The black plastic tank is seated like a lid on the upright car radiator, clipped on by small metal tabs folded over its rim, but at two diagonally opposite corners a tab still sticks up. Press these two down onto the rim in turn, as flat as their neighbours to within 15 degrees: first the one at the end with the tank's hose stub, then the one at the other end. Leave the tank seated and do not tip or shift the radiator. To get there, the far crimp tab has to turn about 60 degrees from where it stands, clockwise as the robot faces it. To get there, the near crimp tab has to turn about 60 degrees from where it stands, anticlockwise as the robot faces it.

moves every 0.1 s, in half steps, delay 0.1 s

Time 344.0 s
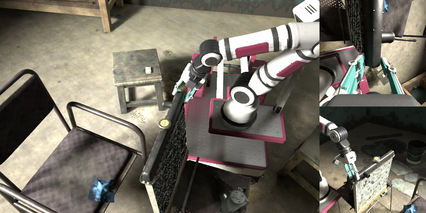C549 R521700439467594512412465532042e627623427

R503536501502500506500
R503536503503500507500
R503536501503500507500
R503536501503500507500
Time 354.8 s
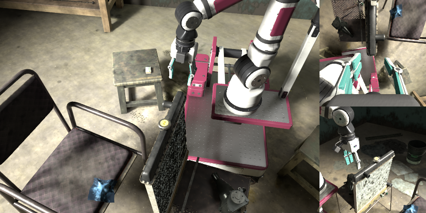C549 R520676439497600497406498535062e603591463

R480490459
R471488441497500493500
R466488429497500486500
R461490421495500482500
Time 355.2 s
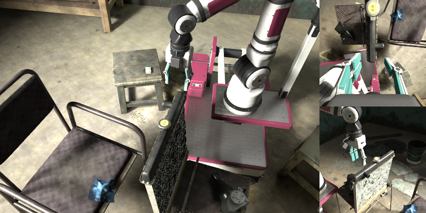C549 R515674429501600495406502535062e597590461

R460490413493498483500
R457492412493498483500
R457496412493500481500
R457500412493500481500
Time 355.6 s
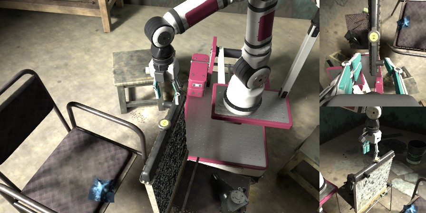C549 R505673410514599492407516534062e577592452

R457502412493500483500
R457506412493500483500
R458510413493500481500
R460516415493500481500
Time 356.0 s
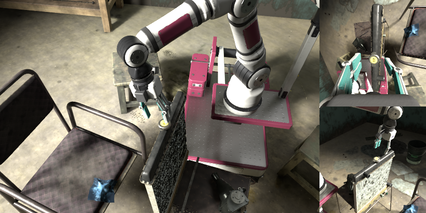C549 R495674391527595488410530533062e557599442

R458520415493500483500
R459526417493500483500
R462530418493500483500
R465532428493500483500
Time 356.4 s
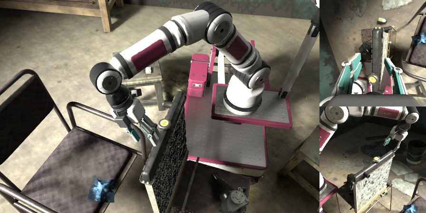C549 R486680372540590485415543531062e538613429

R470532439494500485500
R478526455495500491500
R486518469497500497500
R492506486
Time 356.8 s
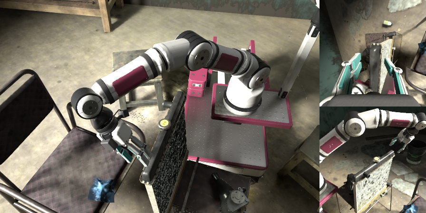C549 R480687359548586482419552529062e524630420

hold
R501496502
hold
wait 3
R503494501
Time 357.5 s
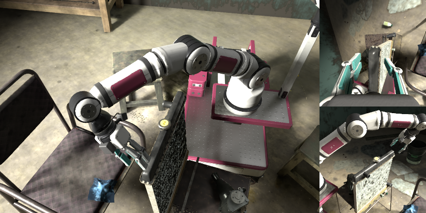C549 R479688358548586482419552529062e523633418

hold
hold
hold
R507508502
R513522499500500500485
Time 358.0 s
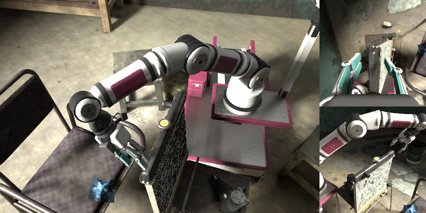C549 R480688358548586482419551529062e523633418

R518532495
R519534495
R518526495
R514516497
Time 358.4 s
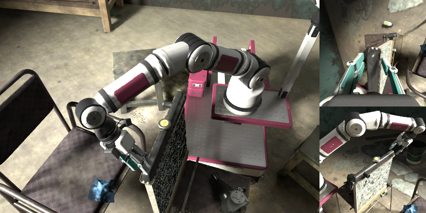C549 R483695357548586482420552529047e524631418

R510512498
R508508499500502500500
R508506499
R506504500500500500495
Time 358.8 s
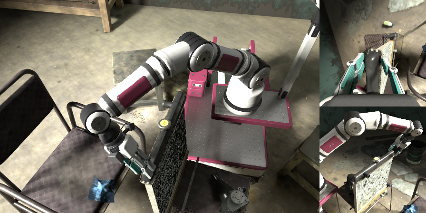C549 R485699356548586482420552530047e525630418

R504504500
R504502500
R504502500
R504502500
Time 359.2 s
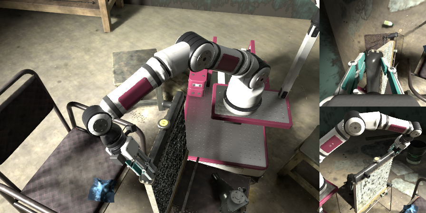C549 R486700356549586482420552530042e526630418

R503504501
R503506501
R503508503499500498500
R503508503
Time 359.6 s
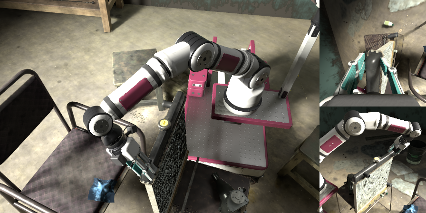C549 R486701356548586482420552530042e526630418

hold
R503508503502500499494
hold
hold
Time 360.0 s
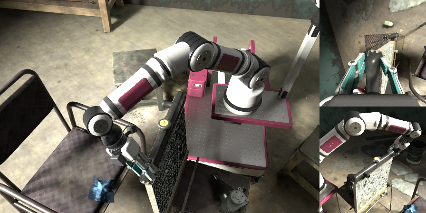C549 R486701356549585481420552530041e525630418

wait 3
R503506501500500500500
R503500501
R503498501
R503494501
hold
R503492501500500500508
R503490501
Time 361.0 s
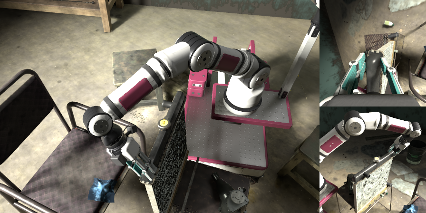C549 R486701356549585482420552530040e526630418

R501488502
R499490503
R499490503
R499492503
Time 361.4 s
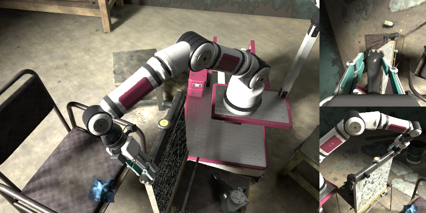C549 R486699356549585482420552530048e526630418

hold
hold
hold
R501498502500500500495
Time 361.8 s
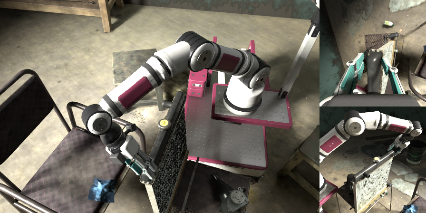C549 R486699356549585482420552530048e526630418

R501500502
R501502502501500502500
R503500501
R502498499
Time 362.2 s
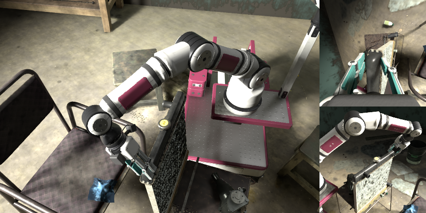C549 R486700356548586482420552530043e525630418

hold
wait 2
R503498501
R503500501
R503500501
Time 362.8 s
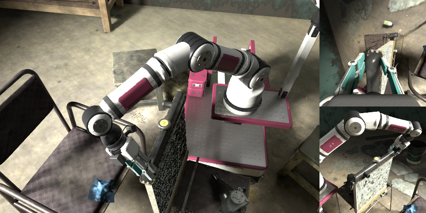C549 R486700356548586482420552530043e526630418

R501502504
R503504503499500498500
R503506503
R503508503
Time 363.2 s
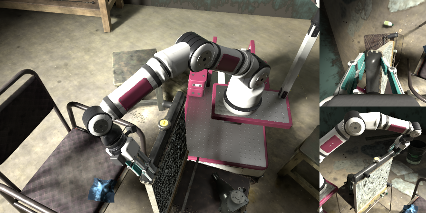C549 R486701356548586482420552530044e525630418

R505510502
R505510502
R505510502499500498494
hold
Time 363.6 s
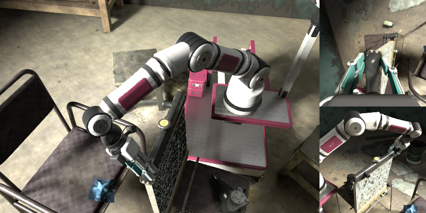C549 R486701356549585482420552530045e525630418

hold
hold
R504510500500500500504
hold
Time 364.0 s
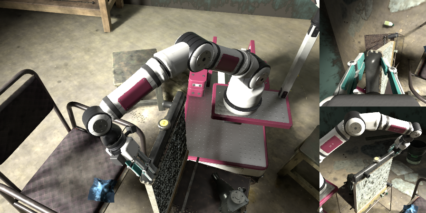C549 R486701356549585481420552530044e525630418

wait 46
R503506501
R503502501500500500509
R503498501
R503496501
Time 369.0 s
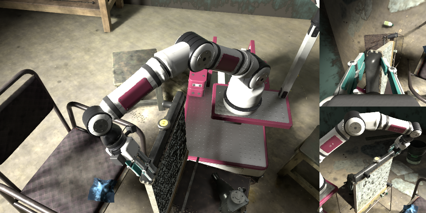C549 R485701356548586482420552530044e525630418

R503492501500500500500
R503490501
hold
hold
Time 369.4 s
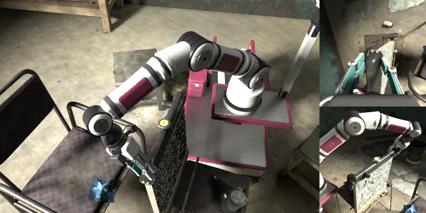C549 R486700356548586482420552530043e526630418

hold
R503498501
R503500501
R503502501
R503502501
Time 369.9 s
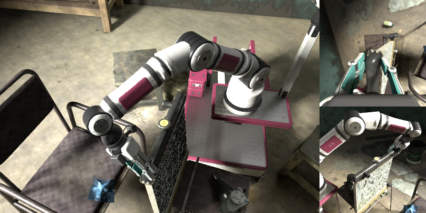C549 R486700356548586482420552530043e526630418

R503504501
R504506500499500498500
R504510500
R504512500
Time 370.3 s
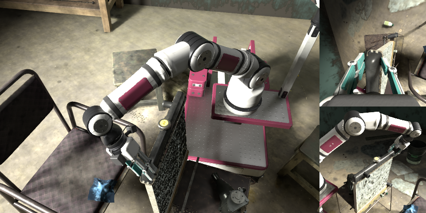C549 R486701356548585481420552530045e525630418

hold
R506510500499500498494
hold
R504510500
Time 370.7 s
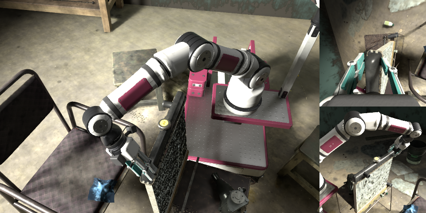C549 R486701356549585481420552529045e525630418

hold
R506512500499500498504
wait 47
R504506500500500500500
R503502501501500502507
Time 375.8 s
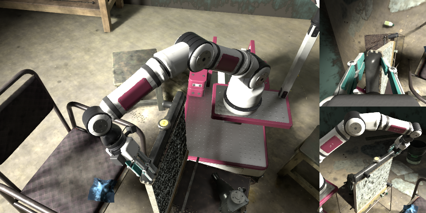C549 R486701356549585481420552529045e525630418

R503498501
R503496501
R503492501
R503490501
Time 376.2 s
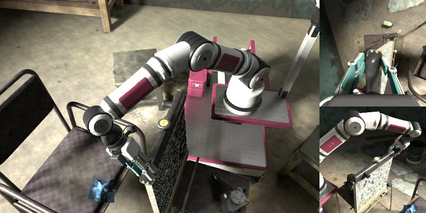C549 R486701356548586482419551530044e526630418

hold
hold
hold
R503498501
R503500501
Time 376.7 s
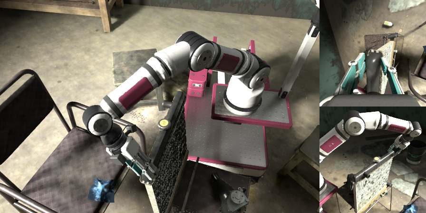C549 R486700356548586481420552530042e526630418

R503500501
R503502501
R503504501
R503506501499500498500
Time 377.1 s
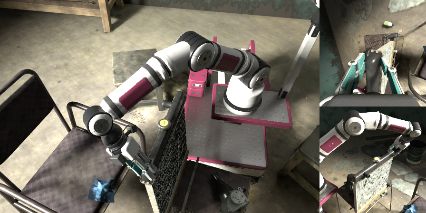C549 R486700356548586481420552530043e526630418

R504510500
hold
hold
R506512500499500498495
R506514500
